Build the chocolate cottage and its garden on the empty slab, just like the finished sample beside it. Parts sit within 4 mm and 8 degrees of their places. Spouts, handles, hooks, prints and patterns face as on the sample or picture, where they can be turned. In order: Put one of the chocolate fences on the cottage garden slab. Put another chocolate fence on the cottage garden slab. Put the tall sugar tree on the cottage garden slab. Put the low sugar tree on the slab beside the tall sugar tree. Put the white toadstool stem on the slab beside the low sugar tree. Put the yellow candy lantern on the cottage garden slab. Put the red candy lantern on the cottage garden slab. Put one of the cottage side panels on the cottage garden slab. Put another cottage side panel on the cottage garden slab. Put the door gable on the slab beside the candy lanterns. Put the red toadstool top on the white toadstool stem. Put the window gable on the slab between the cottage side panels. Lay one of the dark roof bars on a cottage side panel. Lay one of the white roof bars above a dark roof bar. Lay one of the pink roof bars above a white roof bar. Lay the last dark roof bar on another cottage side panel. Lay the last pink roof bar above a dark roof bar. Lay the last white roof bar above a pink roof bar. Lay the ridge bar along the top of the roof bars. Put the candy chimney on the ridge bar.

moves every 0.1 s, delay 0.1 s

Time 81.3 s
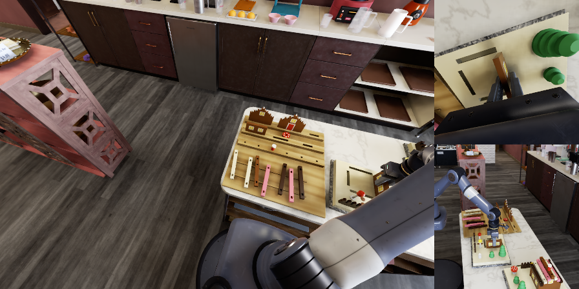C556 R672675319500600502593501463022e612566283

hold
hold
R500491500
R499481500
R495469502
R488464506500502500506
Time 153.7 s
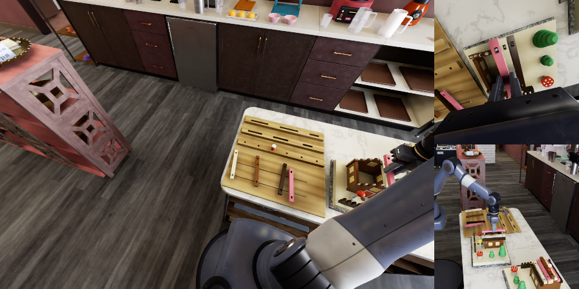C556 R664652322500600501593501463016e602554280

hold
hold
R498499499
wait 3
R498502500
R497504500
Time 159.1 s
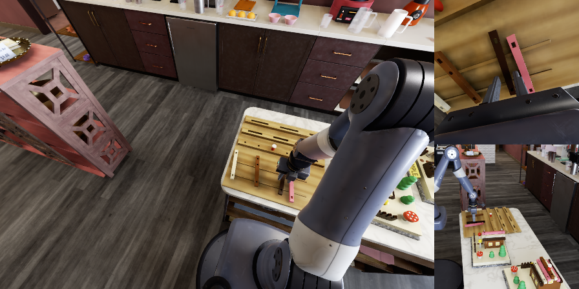C556 R573678326499600500594501465030e563542294

R501505499
R501511499
R500513499
R500511499500500500482
R500507499
R500503500
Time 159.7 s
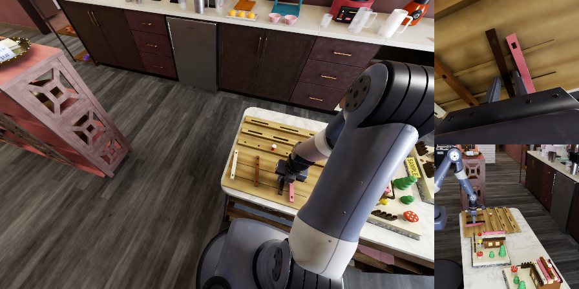C556 R573684326499600500594501465020e565546299

R500501500
hold
hold
R502493499
R506485500
R519477499
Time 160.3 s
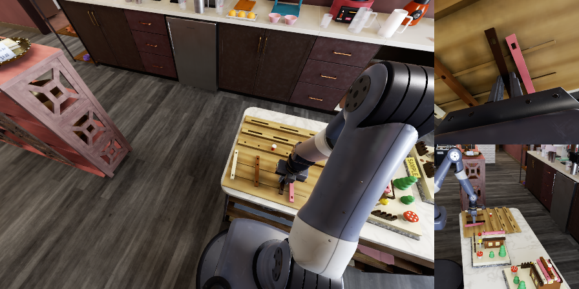C556 R574681326500600500594501466016e565544296

R533472499500501500500
R544473499
R550477499
R553480499500501499500
R553482499
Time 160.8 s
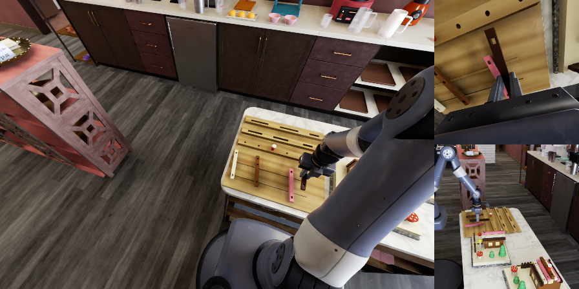C556 R597668326499600501593501464016e573539285

R554483500
R554484500499501500500
R555484499
R554485499500501499500
R551488499
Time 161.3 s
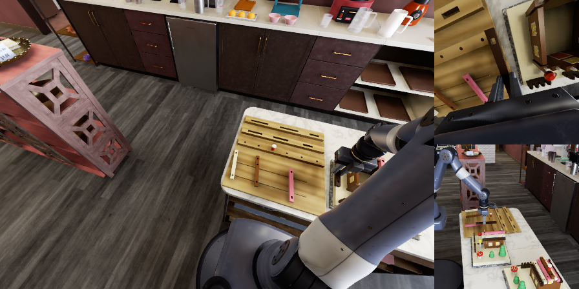C556 R627659326499600500593501463016e584543282

R548491500
R538497500500501500500
R524503500
R512504500
R503502499
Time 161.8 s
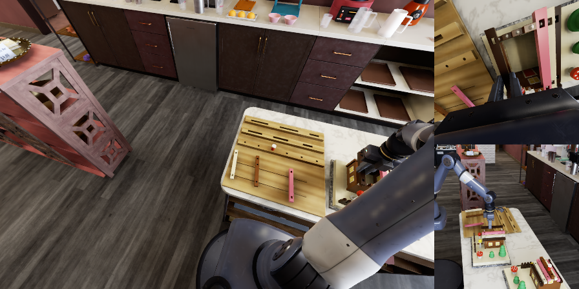C556 R644658326499600500592501462016e593548283

hold
R499500500
hold
hold
hold
hold
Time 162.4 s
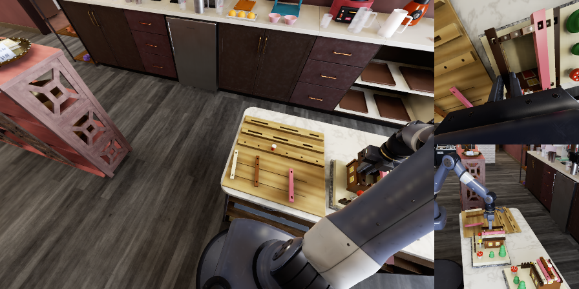C556 R644658326500600500593501462016e593548283

R499499499
hold
R499499499
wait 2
R500502499
R501505498
R501507498
R500507499
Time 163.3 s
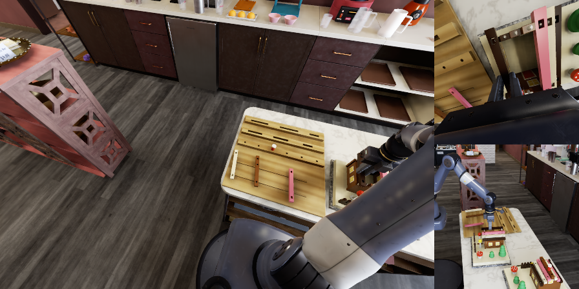C556 R645660325499600500593501462016e594549283

R500507500
R500507499
R500506499
R500505499
hold
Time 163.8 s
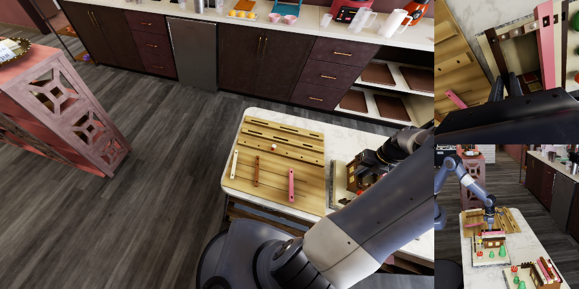C556 R645664325499600500593501462016e595551284

hold
R499500499500500500510
hold
hold
R500500500
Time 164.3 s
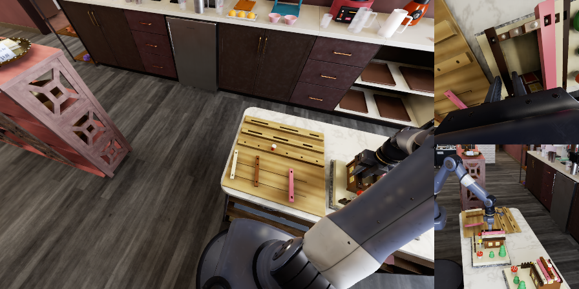C556 R645665325499600500593501462026e595551284

hold
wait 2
R499491499
R495484499500500500506
R480482498500499499500
R463486498500497500500
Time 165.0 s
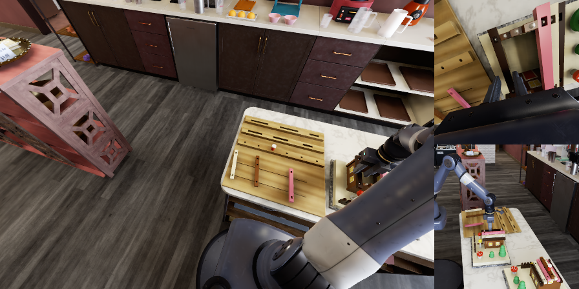C556 R641660325500600500593500463032e591547283

R451496497500496500500
R446506497500496500500
R446512497500496500500
R446515497501496500500
R446517496501496500500
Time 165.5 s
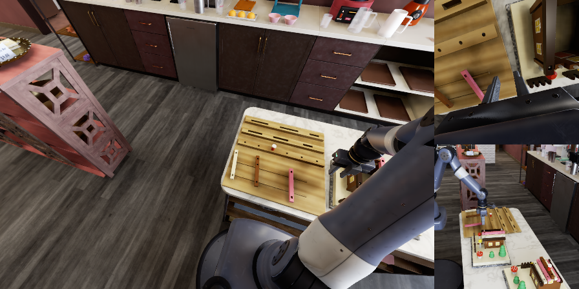C556 R613663324501600501595500470032e578540282

R448518496500496501500
R448520497500495501500
R452520497500496500500
R459520497500497500500
R470518498500498501500
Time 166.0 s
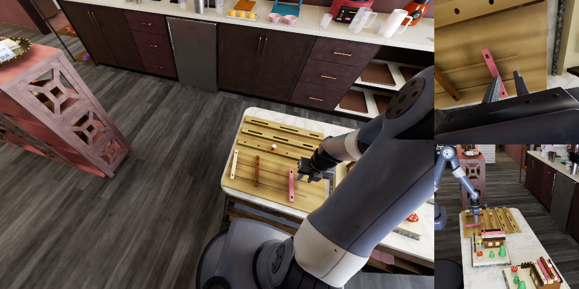C556 R587674322501600500597499477032e569540288

R483514498
R493509499
hold
hold
hold
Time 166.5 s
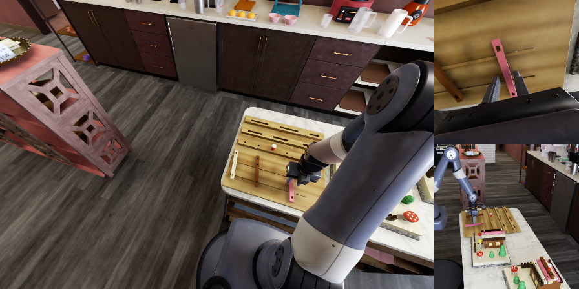C556 R582678322500600500597500477032e568542292

hold
hold
hold
R501500499
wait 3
R500506500
R500512500
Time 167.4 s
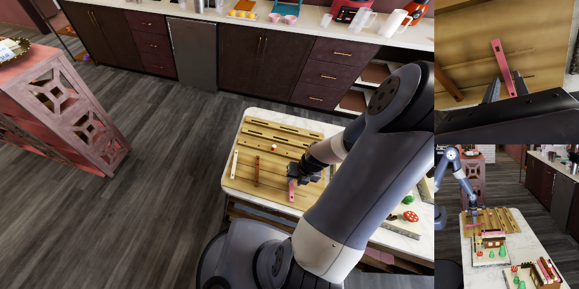C556 R582680322500600500597500477032e569543293

R500513500
R500510500500500500480
R500507499
hold
hold
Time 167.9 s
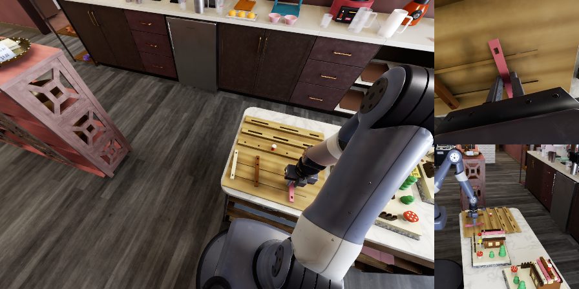C556 R582685322500600500597500477016e571546297

R500500499
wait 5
R503493500
R507485500
R520477501501501500500
R534473502500503500500
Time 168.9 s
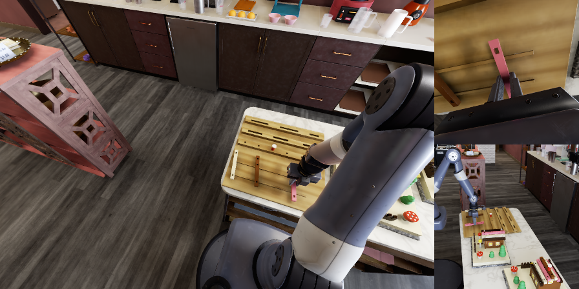C556 R586679323500600501597500477016e571543292

R545473503500504500500
R549476504500503499500
R552477503500504499500
R552478503500504500500
R553478504499504500500
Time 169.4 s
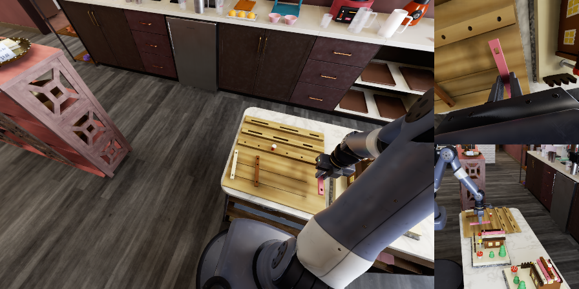C556 R613665325500600501595501470016e579541283

R551480504499504500500
R551481504500504499500
R552481504500504499500
R548485503500503500500
R544489503500502500500
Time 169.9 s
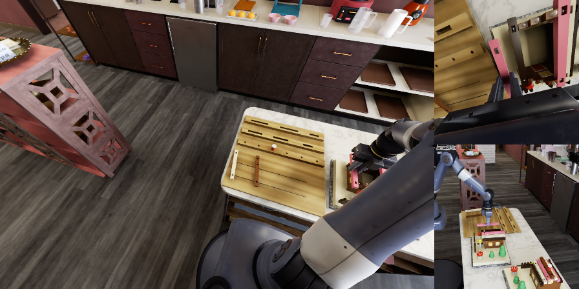C556 R640655327499600500593501464016e590546282

R531496502
R518502501
R507503500
R502501500
hold
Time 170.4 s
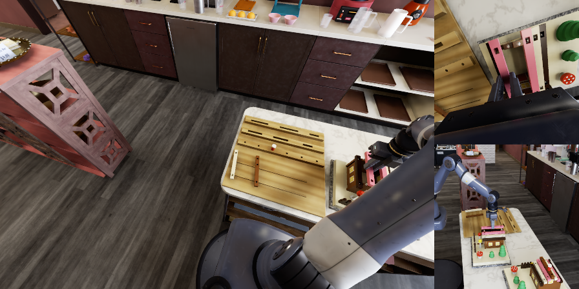C556 R650655328500600500593500463016e595550283

hold
R499500499
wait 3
R499499499
hold
hold
R500502499500501500500
R501505499
R501506499
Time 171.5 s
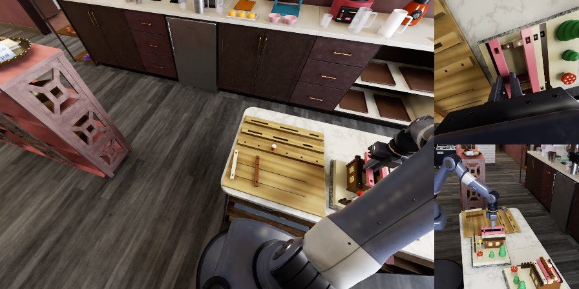C556 R650656327500600500592500462016e596551284

R500506499
R500507499
R500507499
R500506499
R500505499
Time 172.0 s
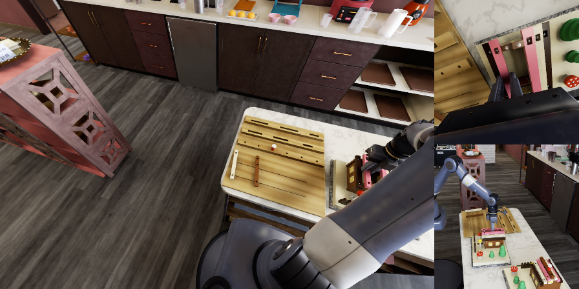C556 R651660327500600500593500462016e597552285

hold
hold
R499500499501500500510
hold
hold
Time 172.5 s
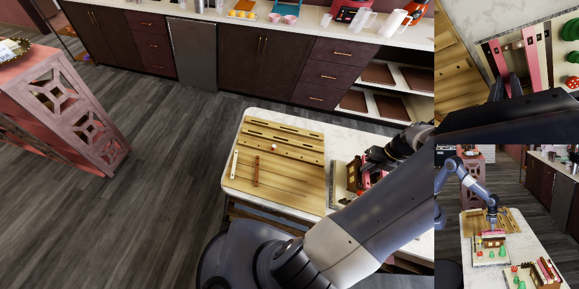C556 R651661327499600501593501462026e597553285

hold
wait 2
R500491500
R497484500500500500506
R484481502
R468484504500499500500
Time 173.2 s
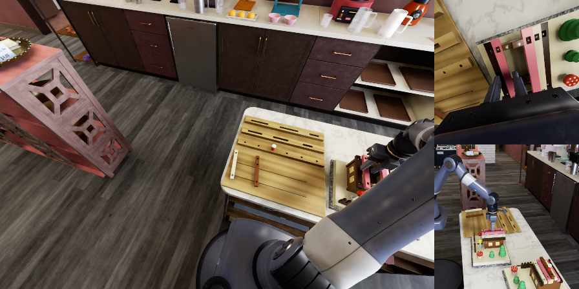C556 R648656328499600501592501462032e594549283

R455492506500498499500
R447501508500498500500
R445506508500498500500
R445507508500497500500
R444508508
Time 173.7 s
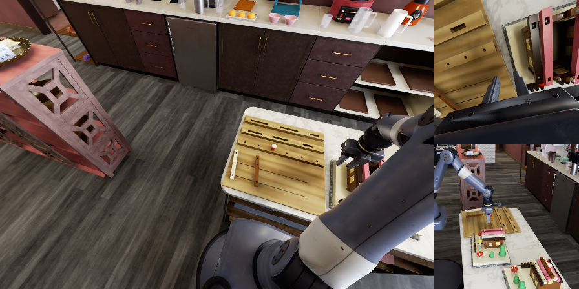C556 R620656332500600500594500466032e580541284

R445509508500498501500
R446508508500497501500
R445508508500497501500
R445509508500497500500
R445509508
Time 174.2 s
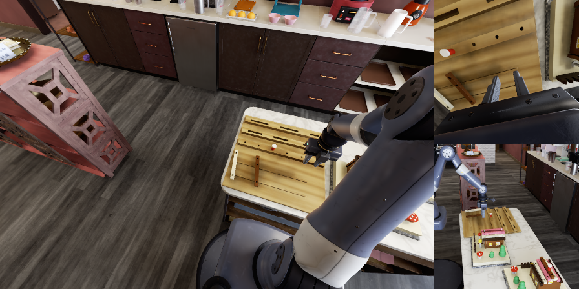C556 R591661337500600500596500470032e567539287

R445508508501498501500
R447508508501497501500
R447509507500497501500
R445509508500497501500
R446508508
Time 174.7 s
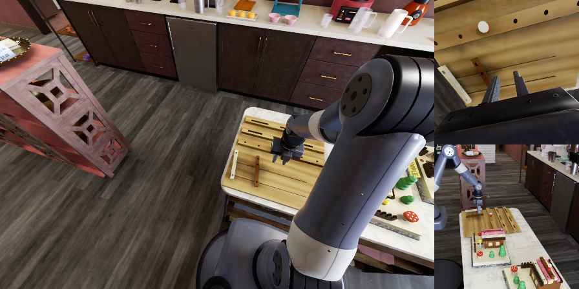C556 R560667341500600500597500475032e554539292

R447509508500498500500
R447510508500497500500
R447510509501497501500
R449512508501498501500
R454514507500498501500
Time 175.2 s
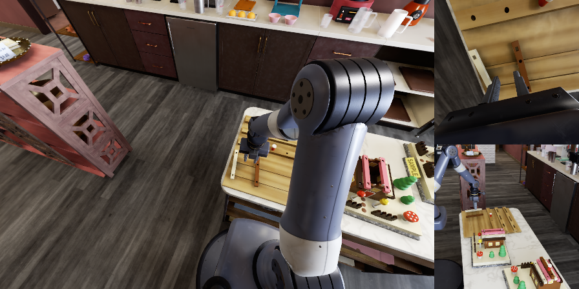C556 R531672346500600500598500479032e539544299

R466514506
R479513503
R491508501
R498503500
R500501499
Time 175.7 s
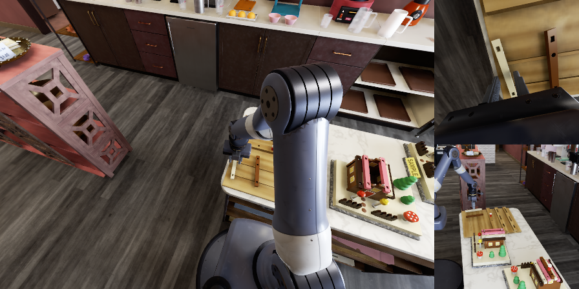C556 R520678348500600500598500480032e532549303

hold
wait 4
R502499500
hold
hold
R501499499
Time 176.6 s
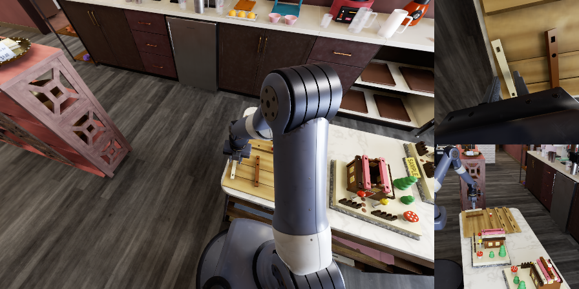C556 R521678348500600500598500480032e532549303

hold
R501500499
R501506498
R501511498
R500512499
R500511499500500500480
R501507499
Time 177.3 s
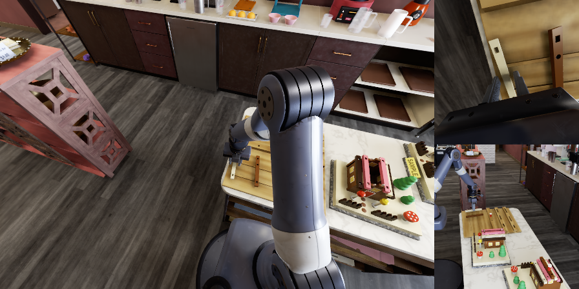C556 R521683348500600500598500480027e531552306

R501503500
hold
hold
R503493499
R508486498
R523480495
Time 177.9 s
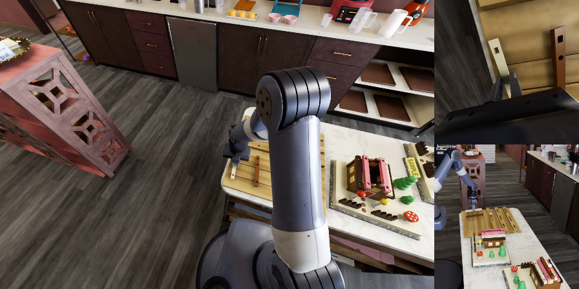C556 R522682348500600500598500480016e533550305

R538478492500501500500
R548479491500502500500
R551483491500503500500
R553485490
R554486490500502499500
